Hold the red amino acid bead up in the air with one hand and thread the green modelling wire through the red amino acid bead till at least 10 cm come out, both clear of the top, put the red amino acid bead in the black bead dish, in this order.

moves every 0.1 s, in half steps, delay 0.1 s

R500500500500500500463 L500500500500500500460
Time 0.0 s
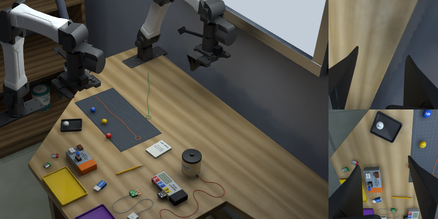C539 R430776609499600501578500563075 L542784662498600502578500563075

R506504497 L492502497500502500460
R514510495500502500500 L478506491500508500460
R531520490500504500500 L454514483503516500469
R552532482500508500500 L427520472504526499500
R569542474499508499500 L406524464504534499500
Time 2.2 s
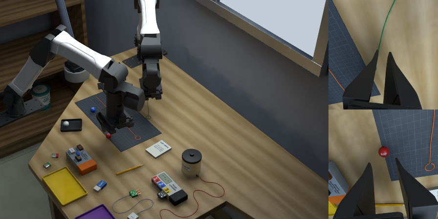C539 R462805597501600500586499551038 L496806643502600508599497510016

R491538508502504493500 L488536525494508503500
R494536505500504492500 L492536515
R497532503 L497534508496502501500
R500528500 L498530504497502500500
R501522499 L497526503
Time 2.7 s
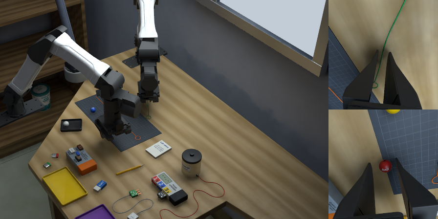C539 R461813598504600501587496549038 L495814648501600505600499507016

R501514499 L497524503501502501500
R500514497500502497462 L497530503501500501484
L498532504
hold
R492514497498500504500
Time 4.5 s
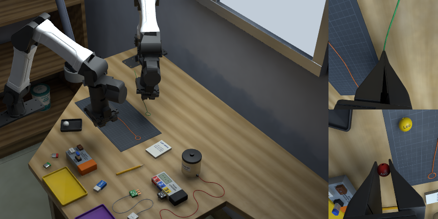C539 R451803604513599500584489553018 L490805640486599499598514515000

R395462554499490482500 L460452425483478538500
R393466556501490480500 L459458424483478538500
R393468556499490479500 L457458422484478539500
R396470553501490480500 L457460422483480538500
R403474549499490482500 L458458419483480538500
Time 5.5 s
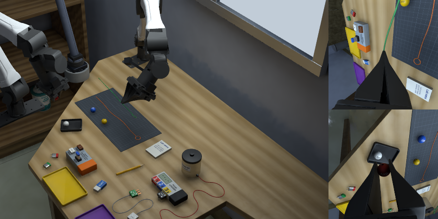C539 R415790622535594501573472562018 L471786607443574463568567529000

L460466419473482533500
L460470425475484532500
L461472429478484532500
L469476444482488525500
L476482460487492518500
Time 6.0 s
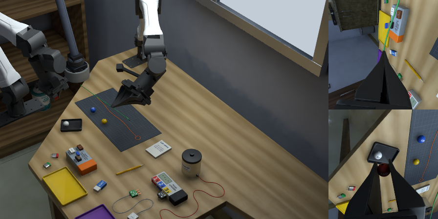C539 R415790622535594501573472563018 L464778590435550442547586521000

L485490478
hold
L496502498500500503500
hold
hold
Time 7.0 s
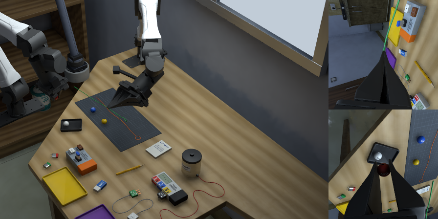C539 R415790623534594503573472563018 L462775586435543438541589519000

R545472537514494512500
R551470543515492513500
R551470543516494515500
R541476533512496513500
R533482518510496510500
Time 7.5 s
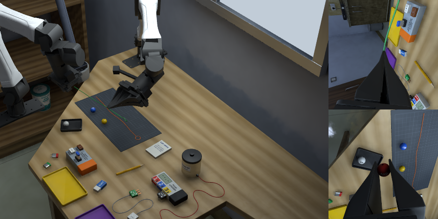C539 R425785630525596514573472563018 L462775586435543438541589519000

R520488506
R513494499
hold
R504498502
hold
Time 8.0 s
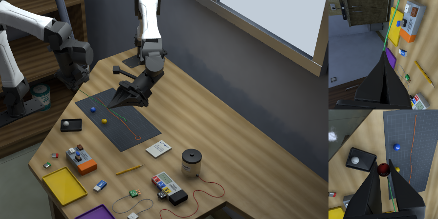C539 R428783631522596516573473563018 L462775586435543438541589519000

hold
R500500503
R501502504501498501500
R501504504
R500504506501496501500
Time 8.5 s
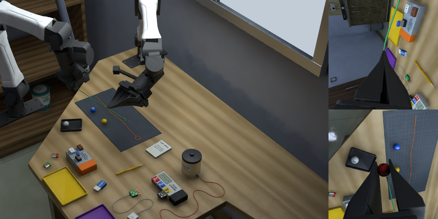C539 R429783631522596516573473563018 L462775586435543438541589519000

hold
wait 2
R503502500499500499500
R504500499497500497500
R506500495496500496500
R507498493496500496500
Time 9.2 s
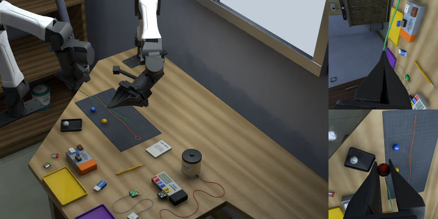C539 R429783632522596516572473564018 L462775586435543438541589519000

R509498492495500494500
R507498490493500493500
R507498493
hold
hold
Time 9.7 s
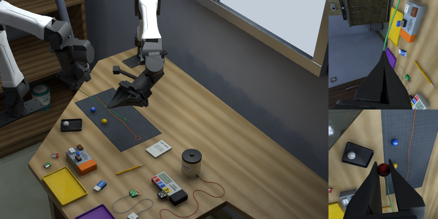C539 R431783630526596513571472565018 L462775586435543438541589519000

R500500497
L496504501
L491502505
L485502511500502500500
L481500515
L482498516
L482494519
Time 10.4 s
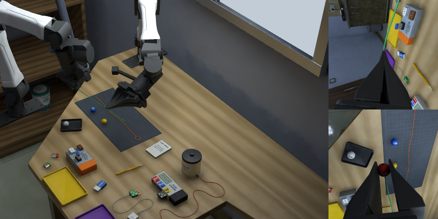C539 R431783630526596513571472565018 L461776587434544438541589519000

L482494522
L478496526
L472498529
L471502533
L469502534
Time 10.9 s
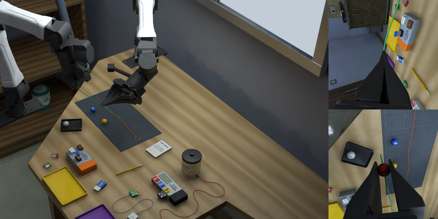C539 R431783630526596513571472565018 L456777592434544439542589519000

L469502537
L468500536
L468500536
L466500534
L466500534
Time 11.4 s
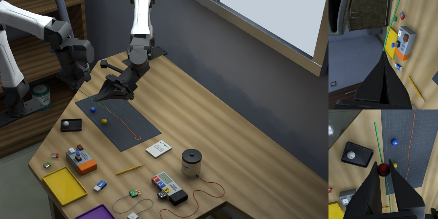C539 R431783630526596513571472565018 L450778599434544439542589519000

L465502536
L466502537
L468504538
L469506537
L469506537
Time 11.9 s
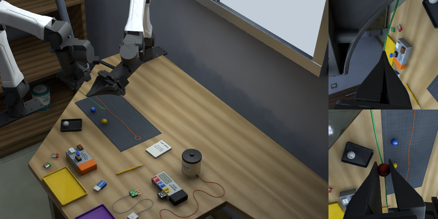C539 R431783630526596513571472565018 L443779607434544439542589519000

L470508539
L466508543
L463510545
L462508547
L465508544
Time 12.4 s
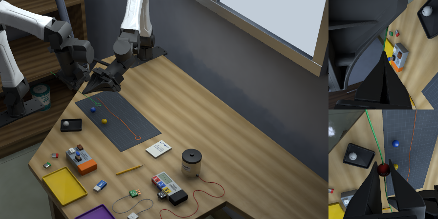C539 R430783630524596513572473564018 L438781613437543436542589519000

L469506540
L473506533
hold
hold
hold
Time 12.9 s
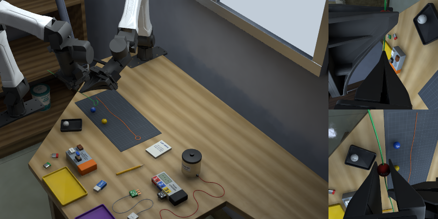C539 R429783630523596514572474564018 L436782616438543435542589519000

hold
hold
L482500519
hold
hold
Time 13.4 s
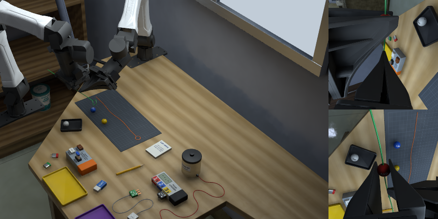C539 R429783630523596513572474564018 L435782617437543436542589518000

hold
hold
hold
hold
hold
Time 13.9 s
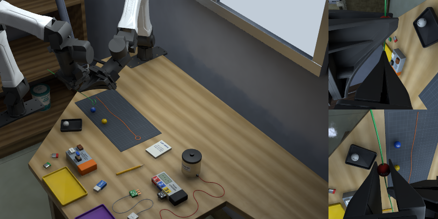C539 R429783630523596513572474564018 L435782617436543436542589518000

hold
hold
hold
hold
L488500517503506503520
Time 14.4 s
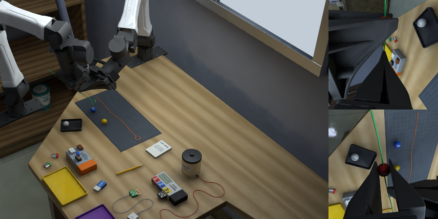C539 R429783630523596513572474564018 L435782617436543436542589518000

hold
hold
hold
hold
L499496517
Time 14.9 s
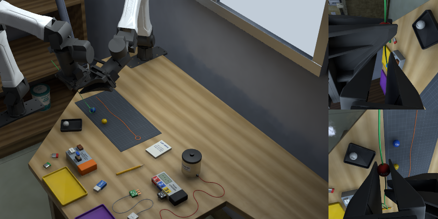C539 R430783630524596513572473564018 L435782618436543437542589518020

L512490527
R507504490494496497500 L532482544
R506512480490492501500 L550474557
R504528463481488506500 L570466566
R502546449474482513500 L577466571
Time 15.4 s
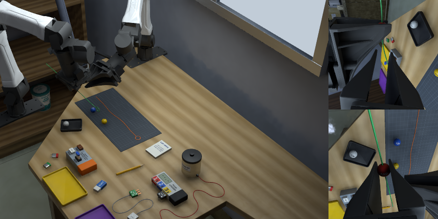C539 R430784628523597510570476567018 L441780625435543438542589518020

R501560436473480515500 L569472562
R498572431475482515500 L552482550
R496576440481486512500 L531490531
R497576456488492508500 L516496518
R497564473
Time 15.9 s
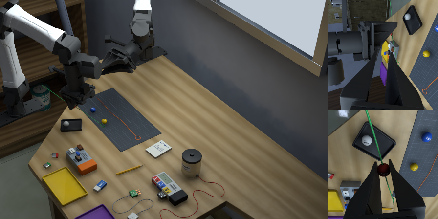C539 R430798616514599496562494578018 L453774635434543438541589518020

R498550483
R499530490
hold
hold
hold
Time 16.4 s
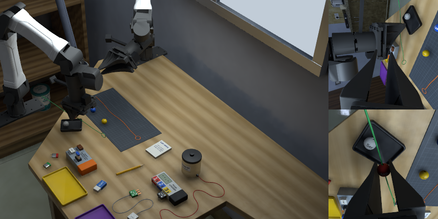C539 R430805613513599495562496579018 L453774635434543438541589518020

R496512498
R497520500499498501500
R497528500
R500532500499498501500
R500534500
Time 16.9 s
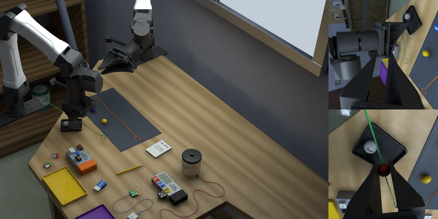C539 R430808613513599495561496579018 L453774635434543438541589518020

R500532500
R500528500
R499526499
R499522499
R497518500
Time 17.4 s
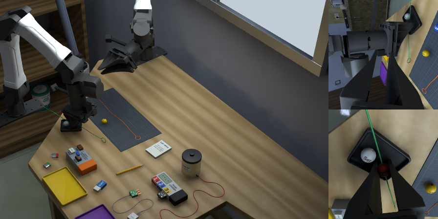C539 R430814613513599495561496579018 L453774635434543438541589518020

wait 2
R499508501
R500502500500500500510
R500502500500500500506
R500502500
R499496499
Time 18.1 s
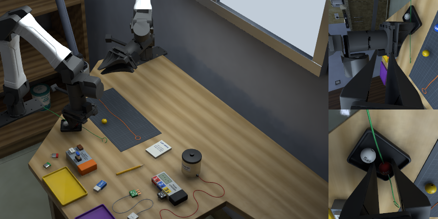C539 R430814613513599495561496579024 L453774635434543438541589518020

R500488500
R501472501
R501456499499500499526
R501442499
R497432500
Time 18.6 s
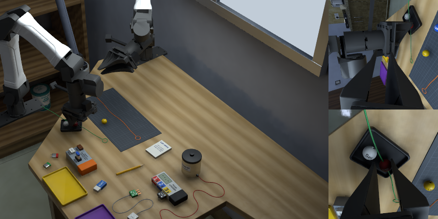C539 R430810614512599495561497579029 L453774635434543438541589518020

R493420501
R493414504
R493424504
R494442503
R494466503
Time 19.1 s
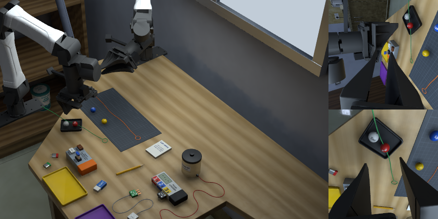C539 R429795614513599495561496579050 L453774635434543438541589518020

hold
R500492500
hold
hold
hold
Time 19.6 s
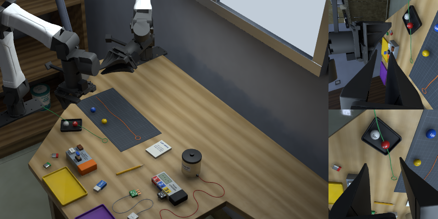C539 R428791614513599495561496579050 L453774635434543438541589518020

hold
hold
hold
hold
hold
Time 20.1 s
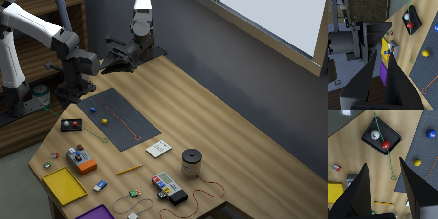C539 R428791614513599495561496579050 L453774635434543438541589518020

done
